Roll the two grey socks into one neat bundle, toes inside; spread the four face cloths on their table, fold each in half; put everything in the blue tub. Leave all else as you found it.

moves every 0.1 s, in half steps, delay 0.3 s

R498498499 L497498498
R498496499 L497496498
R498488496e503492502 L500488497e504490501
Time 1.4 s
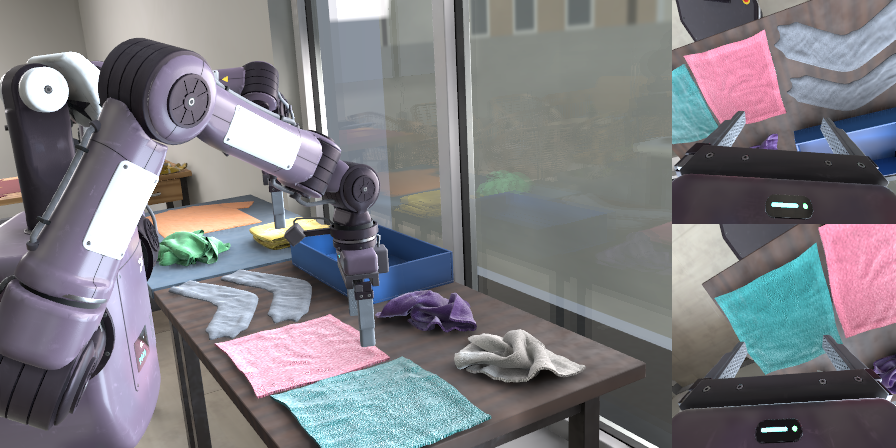C514 R501602486500600500489500599110e454506422 L465580578500600500489500599110e392510557

R498478496e503480502 L500478497e506478502
R498470499e502472504 L498468496e503470502
R497462498e502466504 L497460498e504464501
R497452498e500460503 L498452499e506458499
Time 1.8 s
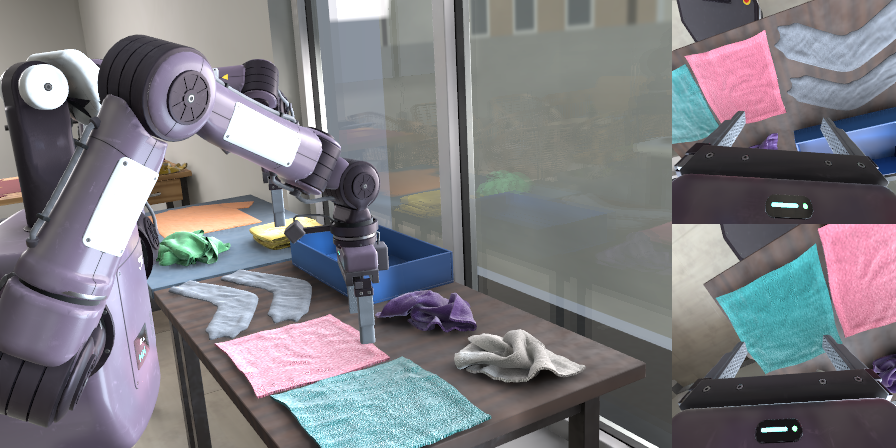C514 R502600486500600500489500599110e454506422 L466579578500600500489500599110e392509557

R498448499e499458502 L498448499e507454497
R500452497e500460503 L498452496e506456499
R500456497e502460504 L498456496e504458501
R498456499e500460503 L498456499e504458501
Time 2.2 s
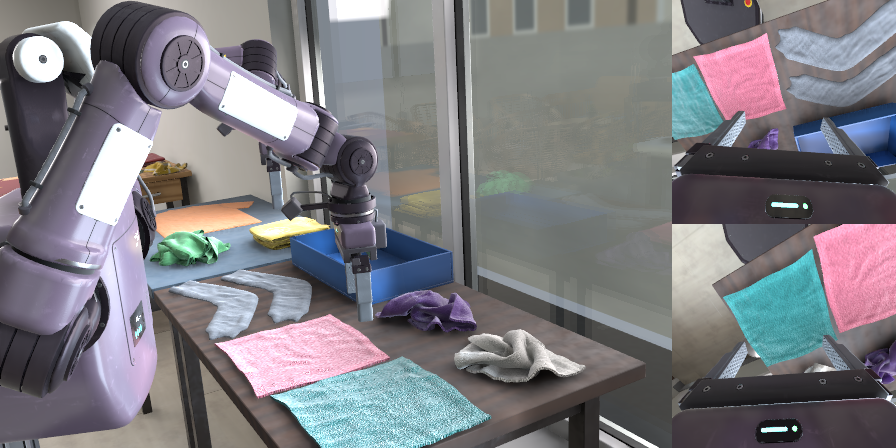C514 R501593486500600500489500599110e453498422 L465571578500600500489500599110e392501556

R498460499e502462504 L498458499e504460501
R498460496e502462504 L497460498e504460501
R498458496e502462504 L497458498e504460501
R497458498e503462502 L498458496e503460502
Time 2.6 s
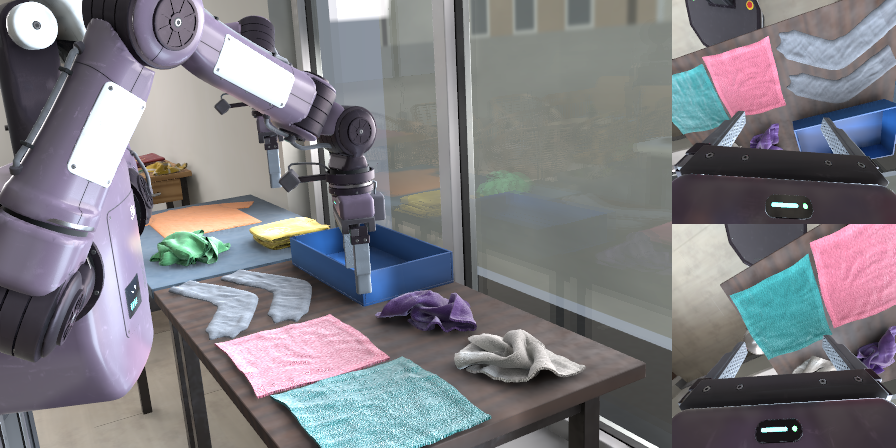C514 R502581486500600500489500599110e453488422 L466559578500600500489500599110e392491556

R497458498e503462502 L498458496e505460504
R498460499e504462505 L498460499e505460504
R498460499e502462504 L498460499e506460502
R500458497e502462504 L497458498e504460501
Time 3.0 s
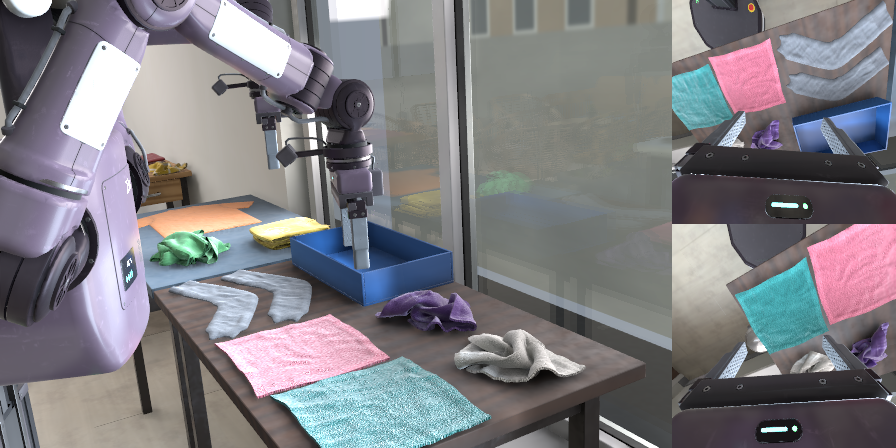C514 R501572486500600500489500599110e453479422 L465550578500600500489500599110e392482556

R498458496e502462504 L498456496e504460501
R497458498e502462504 L498458496e504460501
R497458498e502462504 L497458498e504460501
R500460497e504464505 L497460498e505460504
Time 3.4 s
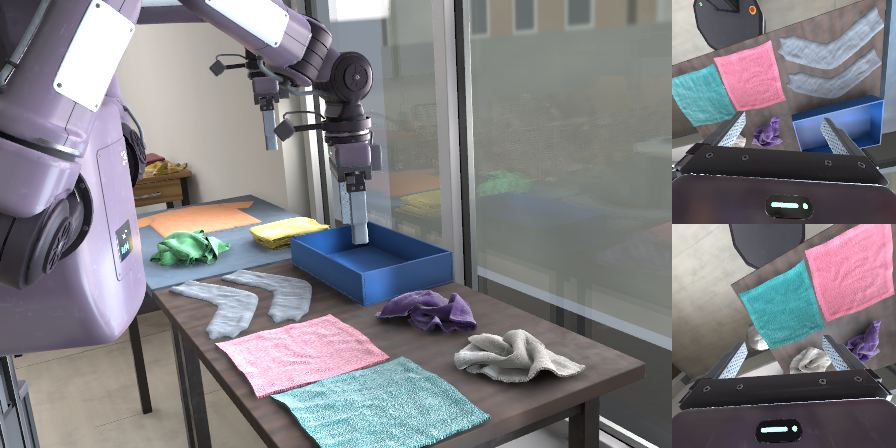C514 R502563486500600500489500599110e453470422 L465541578500600500489500599110e392473556

R500460497e504462505 L500458497e506460502
R497460498e502462504 L500458497e506460502
R497458498e502462504 L497458498e504460501
R498462496e505464504 L497464498e503462502
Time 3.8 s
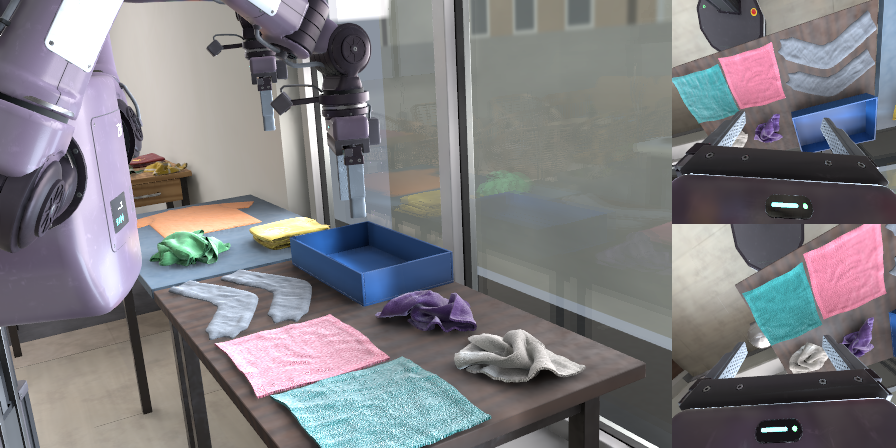C514 R502554486500600500489500599110e453461422 L465532578500600500489500599110e392464556

R498472496e508466506 L498472496e504466508
R497484498e505480506 L498482496e504478508
hold
hold
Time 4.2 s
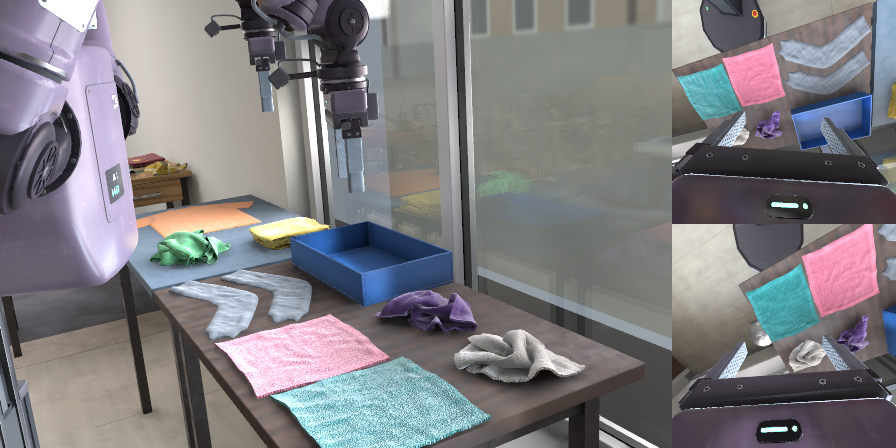C514 R502546486500600500489500599110e453452422 L465524578500600500489500599110e392455556

hold
hold
hold
L497496498
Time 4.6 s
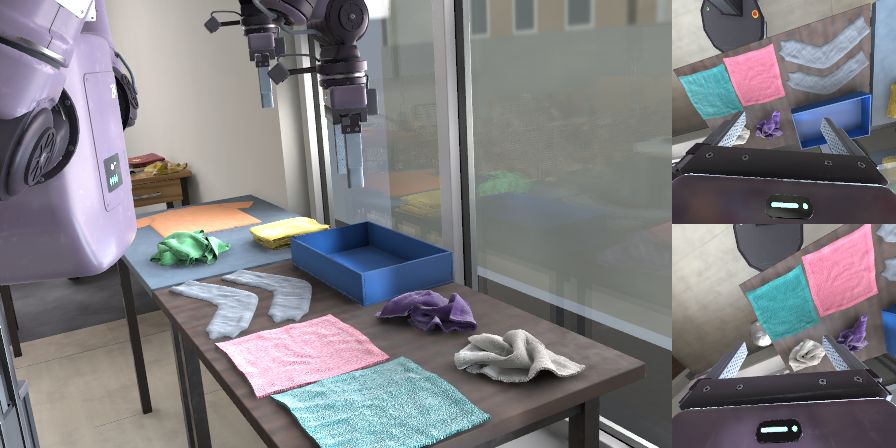C514 R501545486500600500489500599110e454449422 L466523578500600500489500599110e392453557

L497498500
L496502505498498499500
L494506508496496495500
L491512516493494493500
L488518521490492493500
L488524523489490492500e486536537
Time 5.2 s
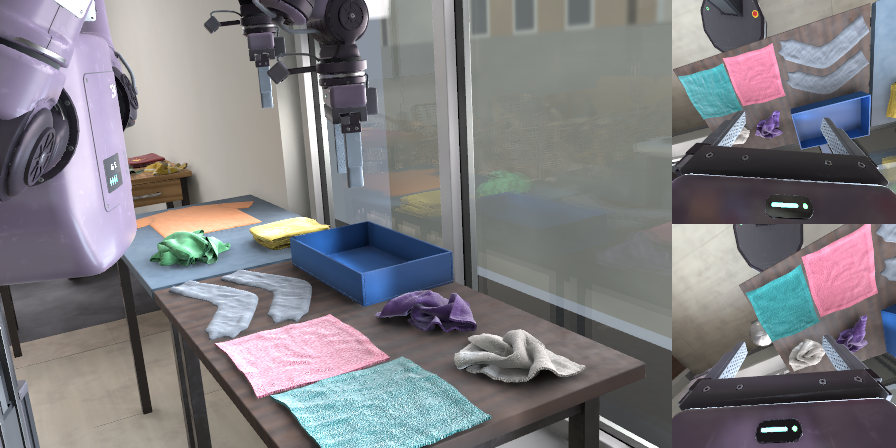C514 R501545486500600500489500599110e454449422 L465523578500600499489501599110e392453557

L491534526487488491500e483546544
L492544524484488491500e485552544
L495554521484490491500e487560545
L498564516481490491500e489570546
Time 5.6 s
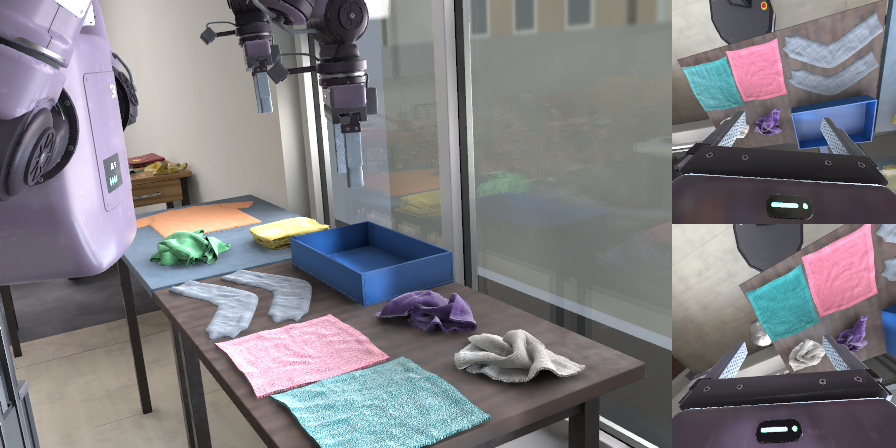C514 R501545486500600500489500599110e454449422 L464527582505600493484507598110e387459563

L505572506480490493500e496576546
L512582497479492495500e506582546
L521588485478494496500e514588545
L531592471478494499500e528592543
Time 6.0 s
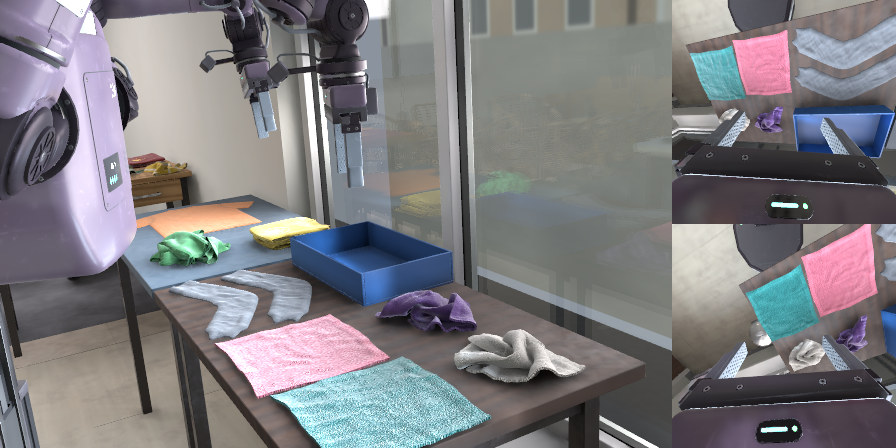C514 R501545486500600500489500599110e454449422 L463540589514597480476523594110e383473573

L540594455479494502500e540592537
L550592442479494505500e552588530
R498498496 L556586430480494510500e568584525
L562578419485492514500e580574519
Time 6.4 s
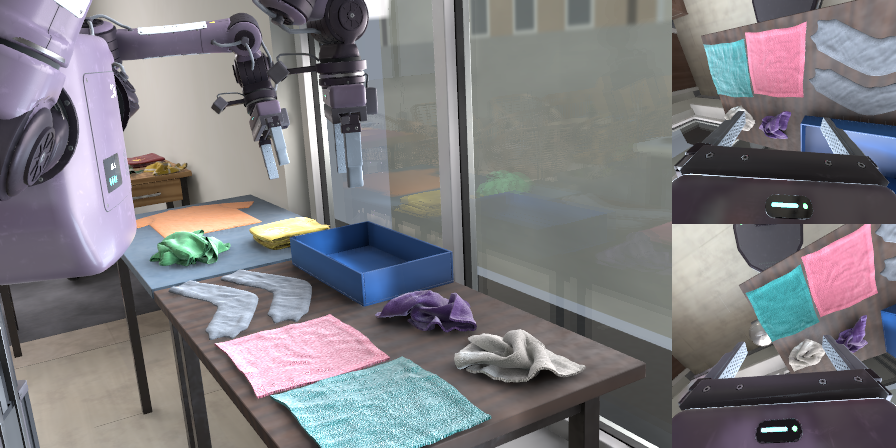C514 R501545486500600500489500599110e454449422 L468560586518592464471540587110e386492582

L565572411490494517500e585566510
L565560407495496516500e593552501
L564548408501496518500e602536492
L560538415507496517500e598522485
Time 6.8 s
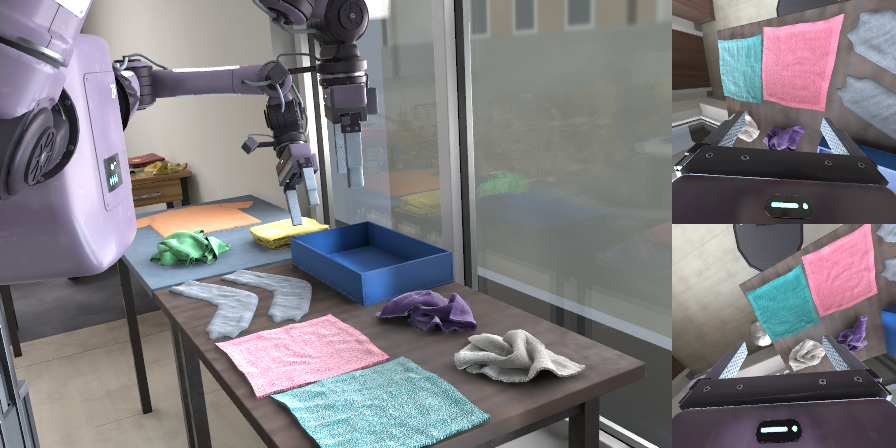C514 R502545486500600500489500599110e454449422 L481580571514586452464550579110e399510588

L555530421512498514500e599508480
L551522430518500513500e597498472
L548514444523500509500e591488467
L545508456525498506500e584476467
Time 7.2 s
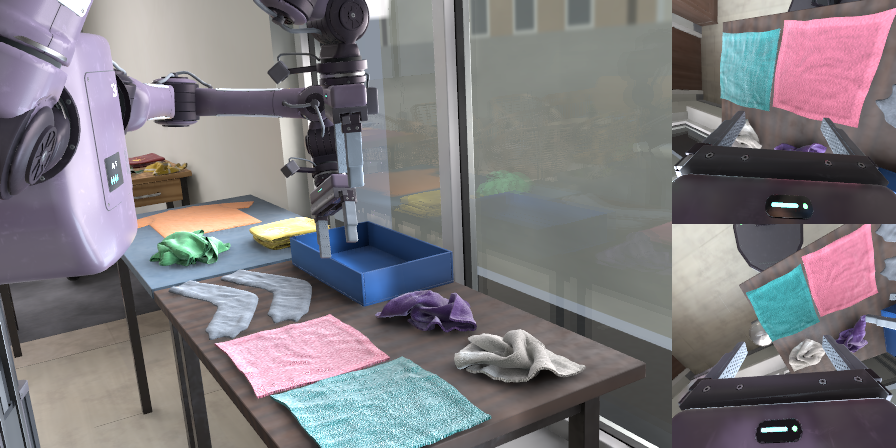C514 R502545486500600500489500599110e454449422 L496592552503588452455544577110e421518586

L544500467526496504500e577468462
L541494478527498500500e566468464
L538492485527498497500e556466464
L532488494525496496500e546468464
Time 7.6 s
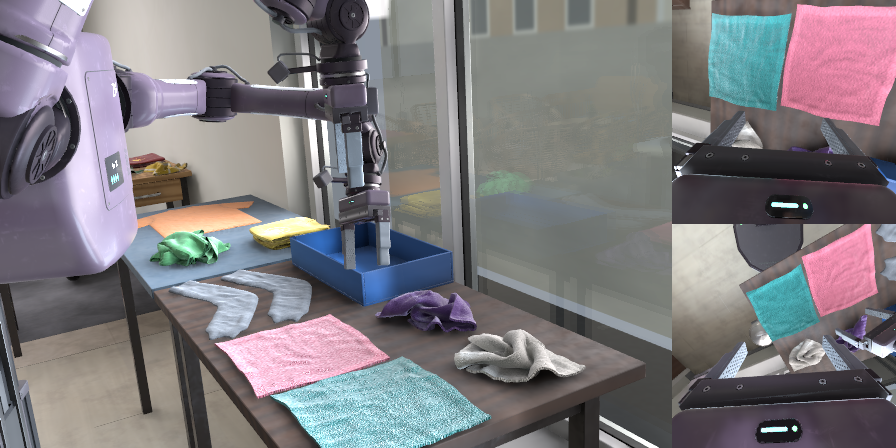C514 R502545486500600500489500599110e454449422 L507596539495594466451527583110e440515580

L530484497522496496500e539466467
L524486500521496495500e531472471
L520486502516496495500e526480474
L513490502512498497500e520486480
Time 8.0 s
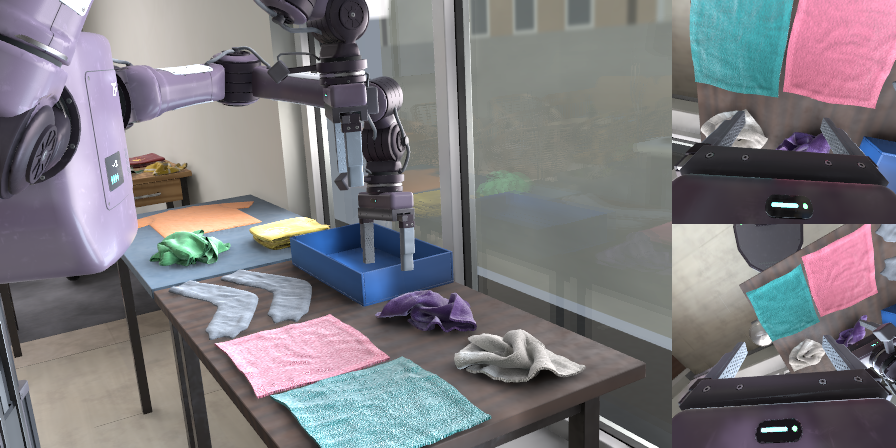C514 R502545486500600500489500599110e454449422 L516595536496599486449510585110e452507572

L507492500507500497500e512490487
L503494500
hold
hold
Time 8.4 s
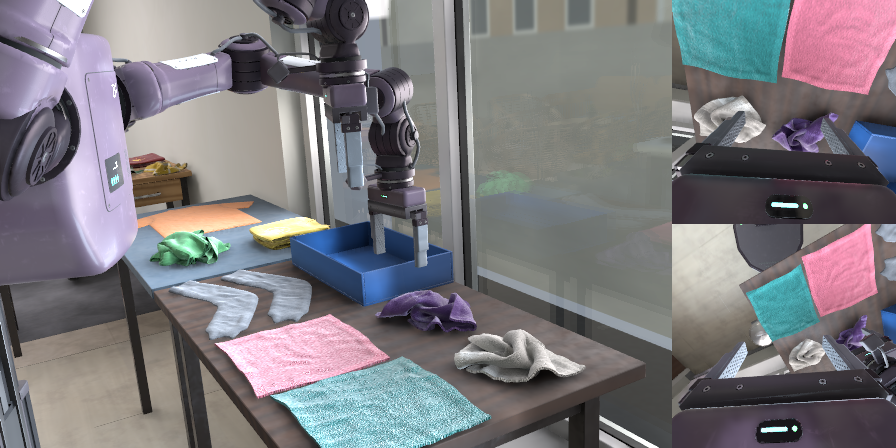C514 R502545486500600500489500599110e453449422 L521592537499600499447501585110e457502567

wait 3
L496498495
hold
L495496496
hold
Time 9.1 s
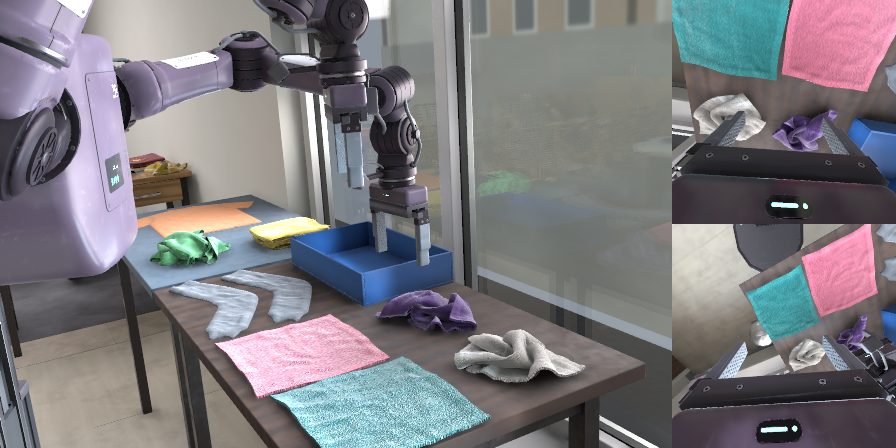C514 R502545486500600500489500599110e453449422 L522592537500600499447501585110e457502567

hold
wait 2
R498498499500504500500
R498500499501508498500
R500500500503510500500
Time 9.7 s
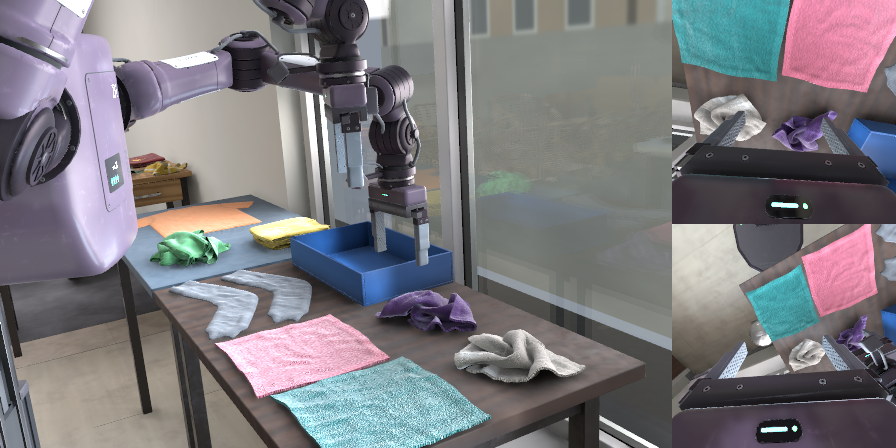C514 R501545486500600500489500599110e453449422 L522591537500600499447501585110e457501567

R500500503503514500500
R500502503503518500500
R500502503503522500500
R502502504504526501500
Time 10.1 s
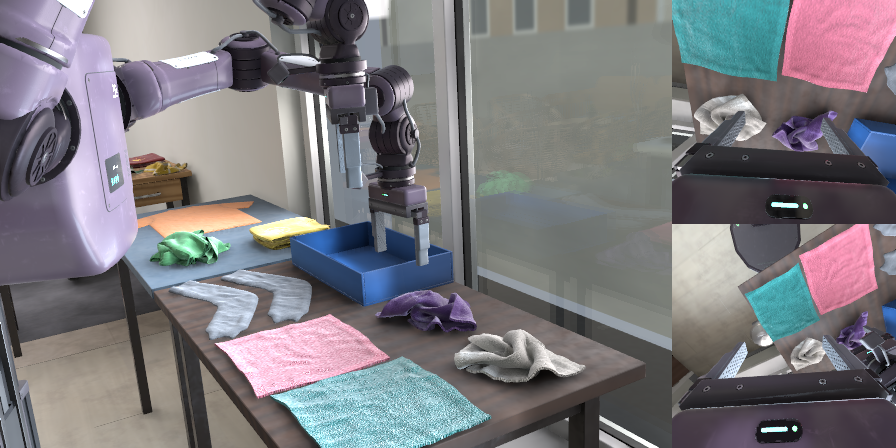C514 R502545486500600501494499600110e454449421 L522591537500600499447501585110e457501567

R503502507504530501500e512508504
R504504505504534501500
R505504506504536501500
R504504508504540501500
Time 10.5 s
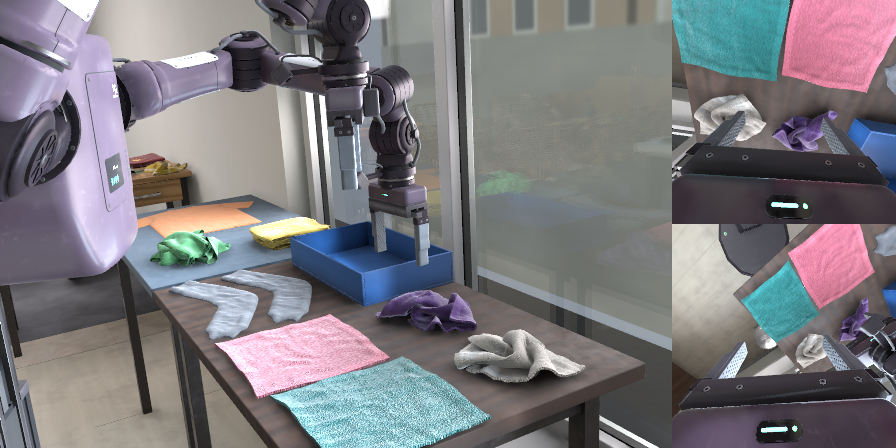C514 R503546488500600503511497599110e457450421 L522591537500600499447501585110e457501567

R504504508506544502500e516512502
R507504507506546502500e514512501
R507504507506548502500e520514500
R507504507508552503500e521516498
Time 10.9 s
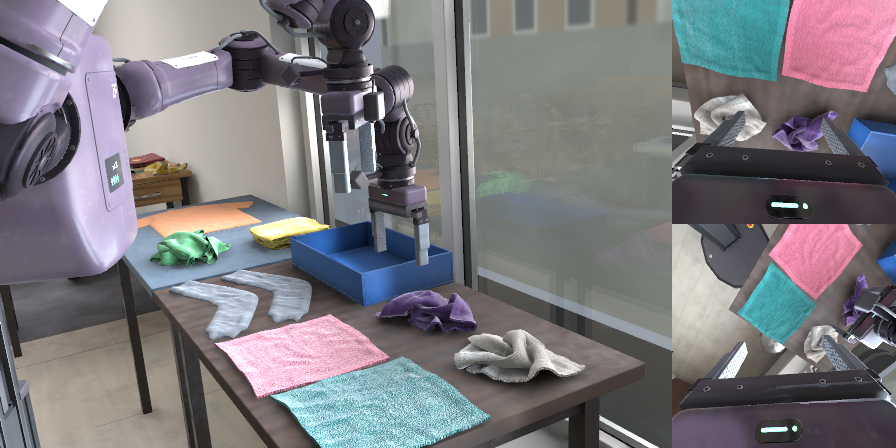C514 R504547490501600506539494592110e460452420 L522591537500600499447501585110e457501567

R509506509508556503500e521516498
R510508507506560505500e523518499
R510506507508562506500e524518498
R510506507509564509500e525520496
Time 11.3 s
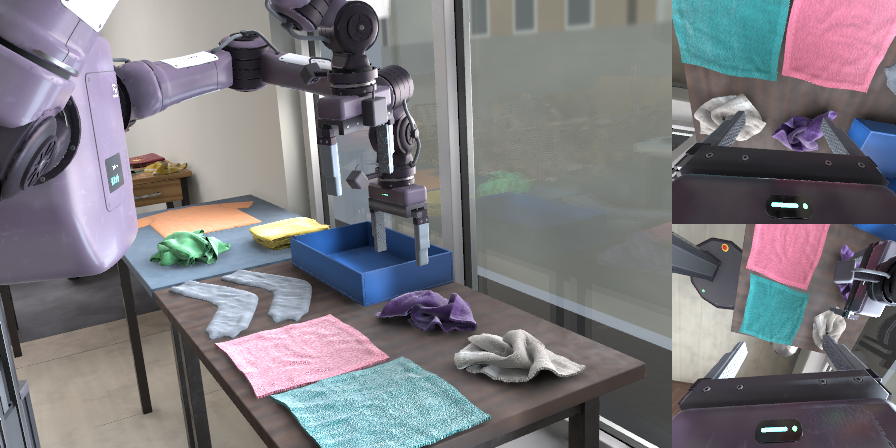C514 R506548492502599510570491571110e463454419 L522591537500600499447501585110e457501567

R512506504509568509500e524522498
R512508504509570509500e524522498
R512508504507570510500e526524499
R515508503507574510500e526526499
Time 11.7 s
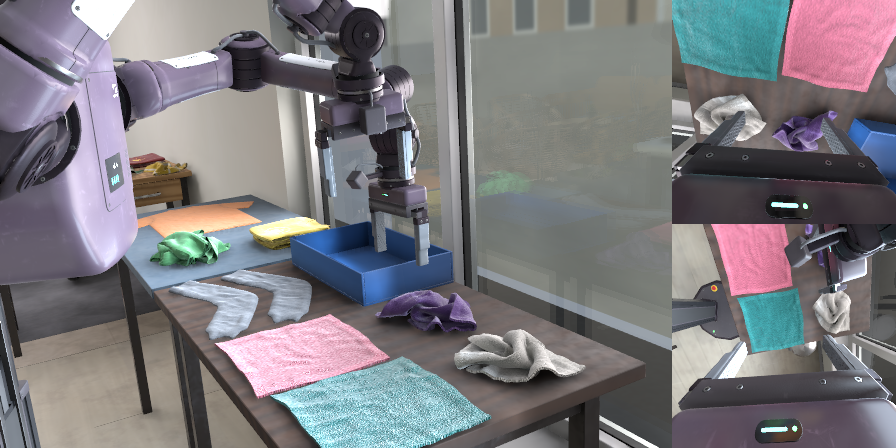C514 R509550495502599515595493530110e467457417 L522591537500600499447501585110e457501567

R516510502507576510500e524526498
R516510499508576513500e524526495
R514510498509578514500e524526495
R515512496508580516500e524528495
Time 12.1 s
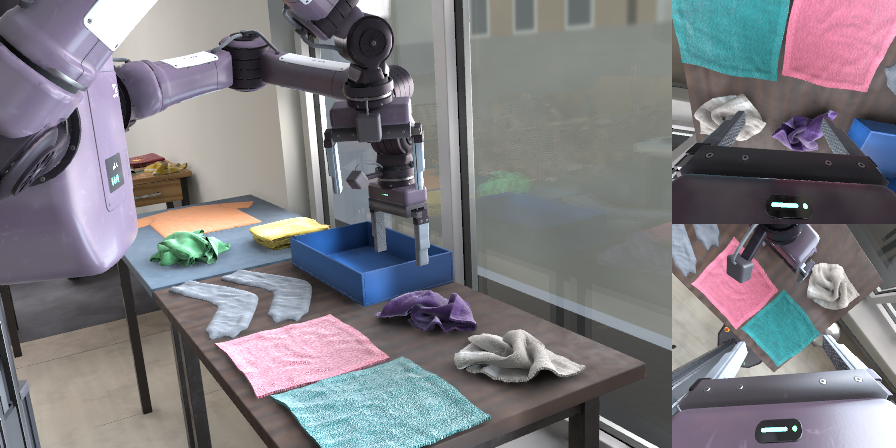C514 R512552496504598519597501475110e472462416 L522591537500600499447501585110e457501567

R516512495508582516500e522530496
R519514491507582515500e522530496
R517514490507582515500e522530496
R515516489507582517500e521530495
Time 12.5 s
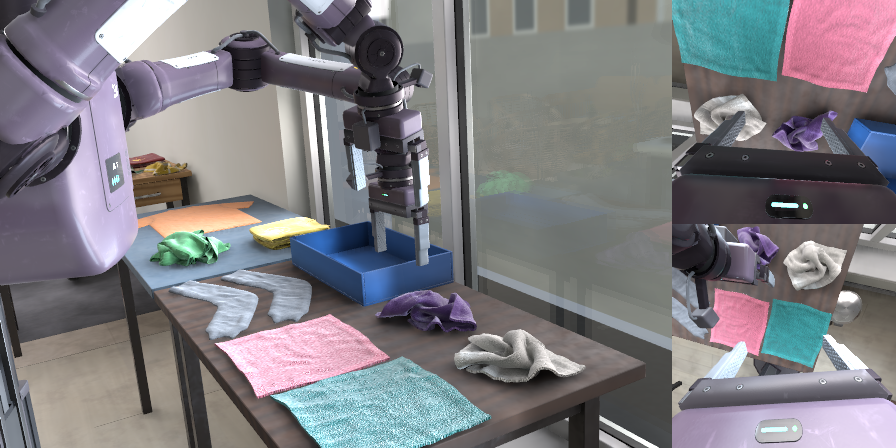C514 R516554496505598521570511430110e477467414 L522591537500600499447501585110e457501567

R515518486507584517500e520532497
R517518483507584517500e518532496
R516518482507584517500e518532496
R514520481504584518500e517532497
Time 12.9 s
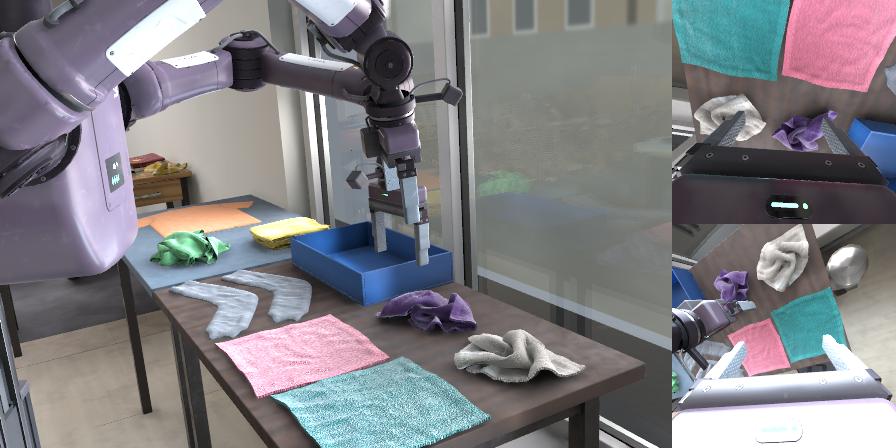C514 R521558495507597523505522403110e482473411 L522591537500600499447501585110e457501567

R515520479504582518500e517532497
R514520478505582516500e515532496
R512522477505582516500e514532495
R512522474503580517500e512532497
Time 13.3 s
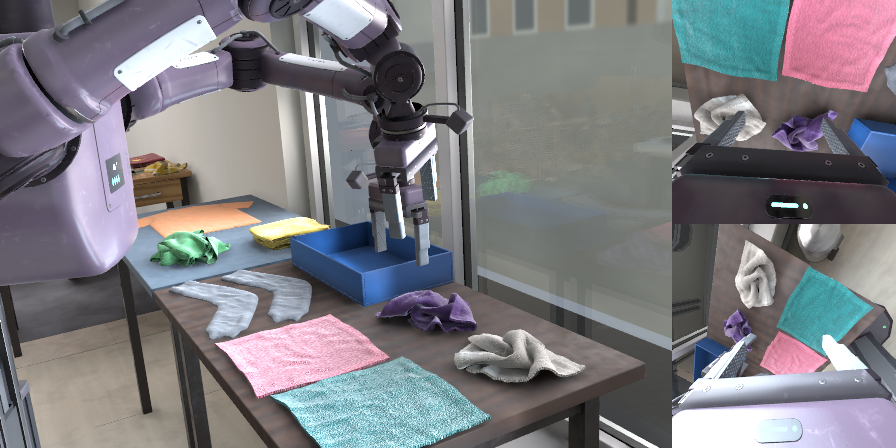C514 R524562492508597522449523417110e486479409 L522591537500600499447501585110e457501567

R511522471503578517500e512532497
R510524473502576514500e511532495
R508524471502576514500e511532495
R507524470502574514500e510530497
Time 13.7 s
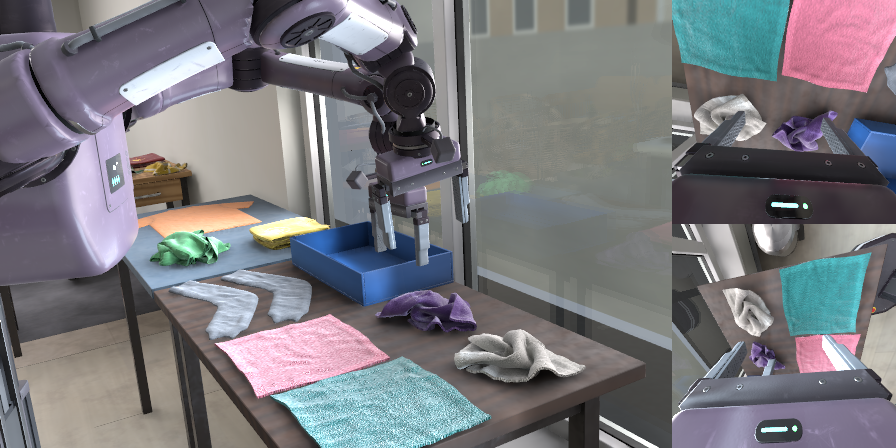C514 R528567487509598520408516465110e489486407 L522591537500600499447501585110e457501567

R505524469501572513500
R504524471499570512500
R504522471499566512500
R502522470499564512500
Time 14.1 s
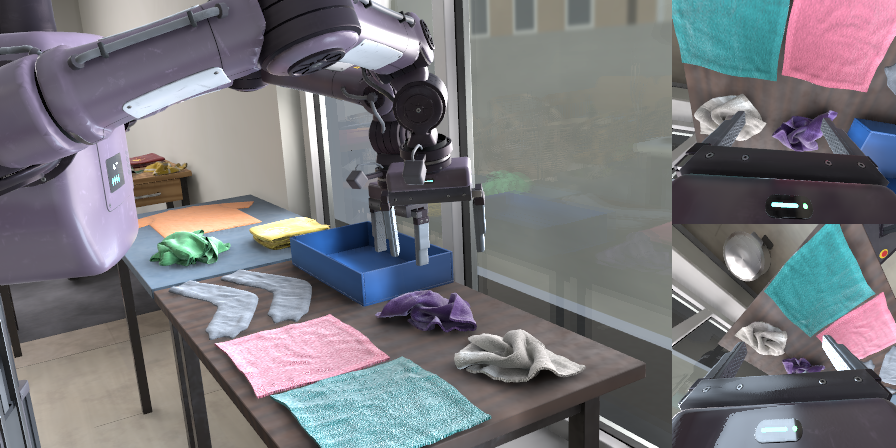C514 R531574481508598516404503529110e491492404 L522591537500600499447501585110e457501567

R501522471499562509500
R500522470499558509500
R498520472497554508500
R498520472497552508500
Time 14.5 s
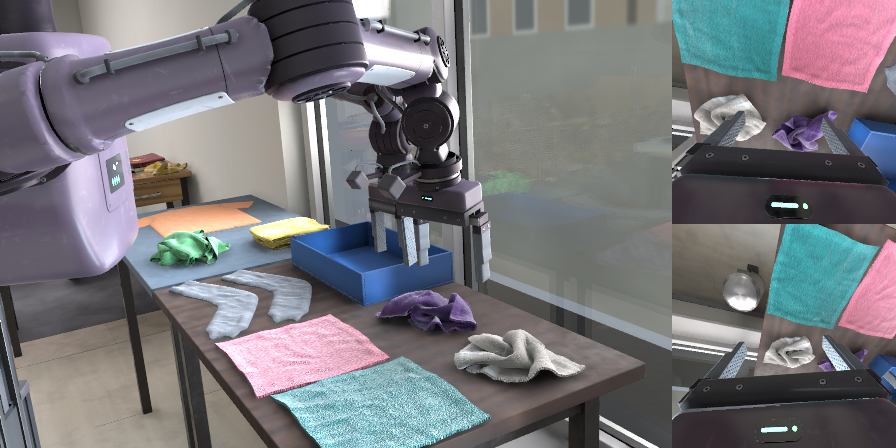C514 R532578475507599512428496569110e492498402 L522591537500600499447501585110e457502567

R499518474498550506500
R496516475496546505500
R496516475496542505500
R496516478496538505500
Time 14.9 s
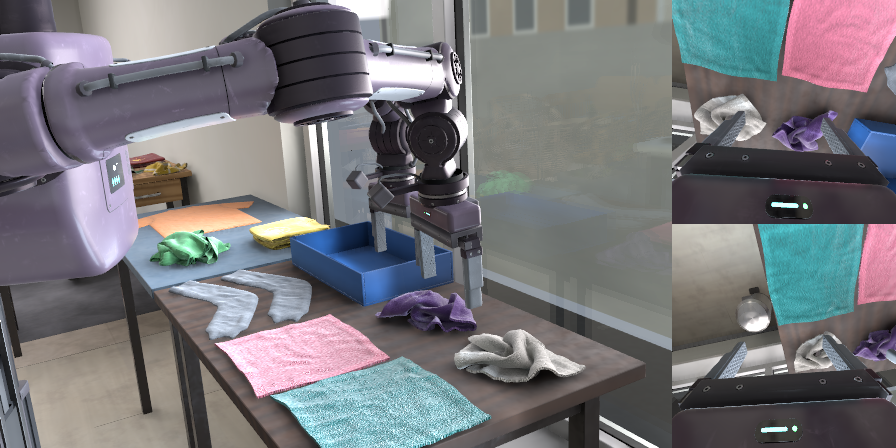C514 R533584469504600507469494595110e493504401 L522591537500600499447501585110e457502567

R497512480498534503500
R496510482498530503500
R496510482498526503500
R496508485497524500500
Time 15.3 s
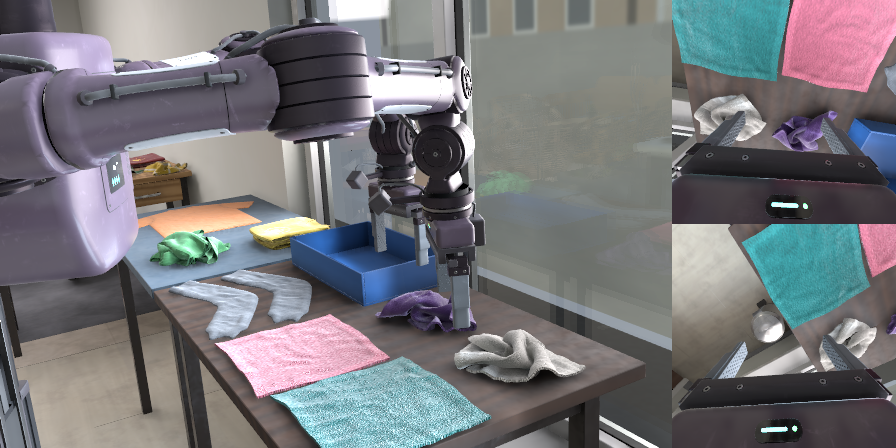C514 R533588464502600504499496600110e493507399 L522591537500600499447501585110e457502567

R495506486497520500500
R495506489499516502500
R497504490499512502500
R496502492499506502500
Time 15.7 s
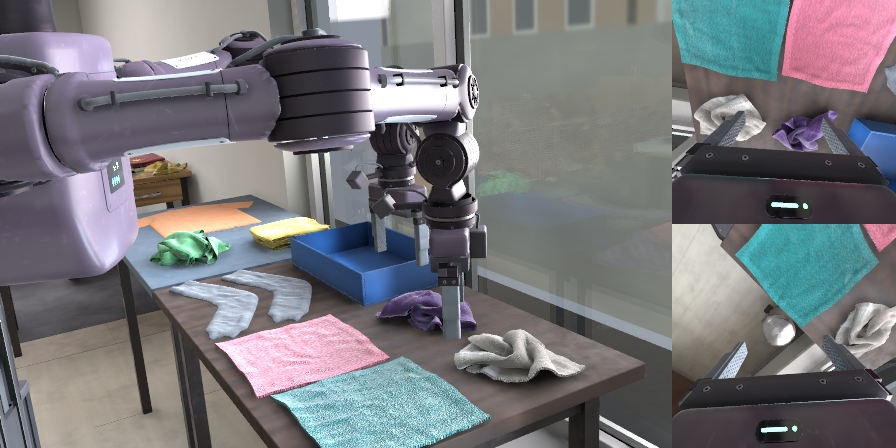C514 R532590461501600501524499597110e493510398 L522591537500600499447501585110e457502567

R496500495500504500500
hold
hold
hold
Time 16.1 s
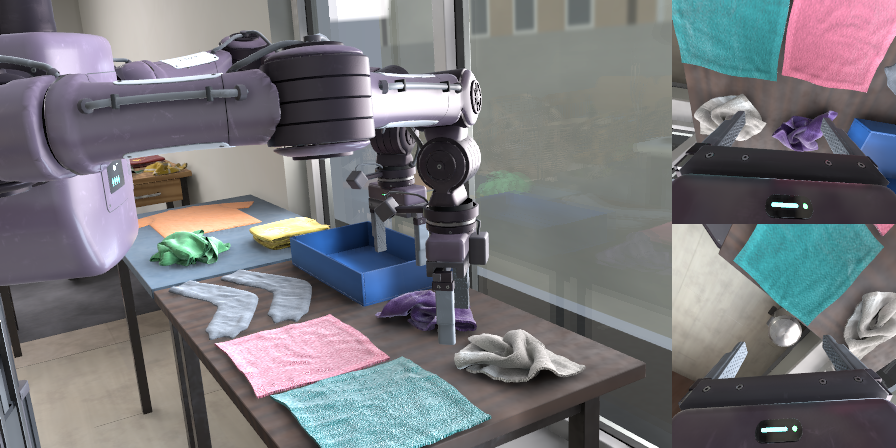C514 R532592459499600500533500594110e493511398 L522591537500600499447501585110e457502567

hold
hold
R495498496
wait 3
B499503501
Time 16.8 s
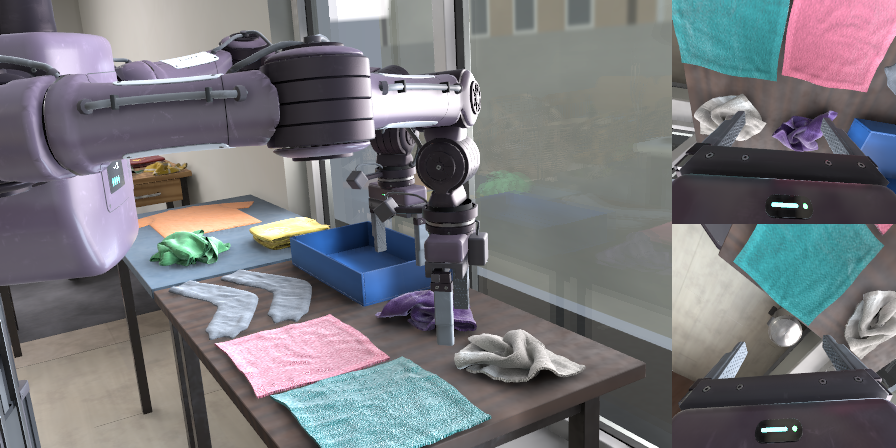C514 R532592459500600500534500594110e493511397 L522591537500600499447501585110e457502567

B497509505
B494516509
B492524513
B489532517
B486538520
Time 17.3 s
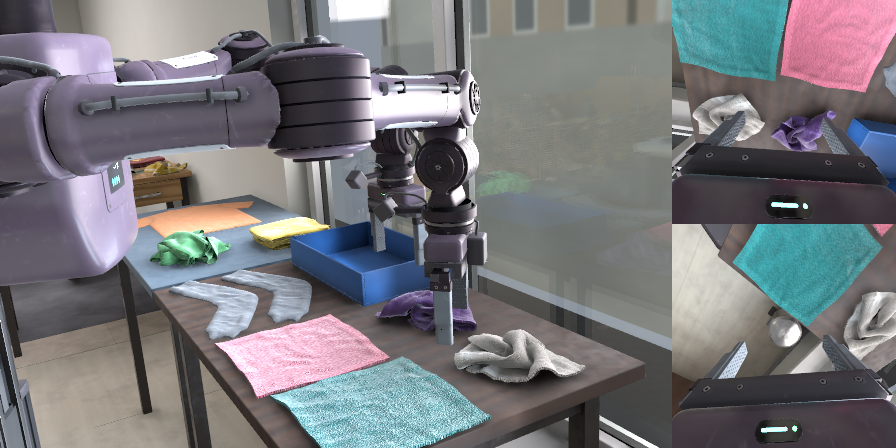C514 R531592460500600500533500594110e493511399 L521591538500600500446500584110e456502569

B484543523
B483548526
B481552529
B479555530
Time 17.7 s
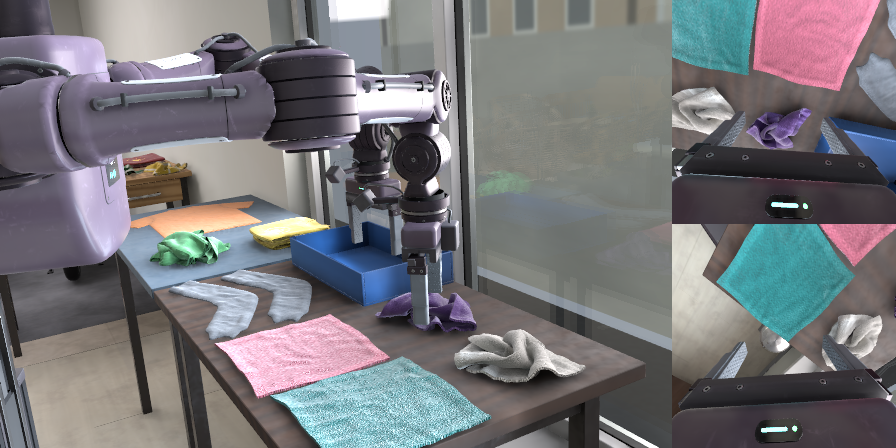C514 R525592480500600500528500596110e489511417 L510591557500600500442500582110e443501585

B478557531
R496496499 B479558532
B479559532
B479558531
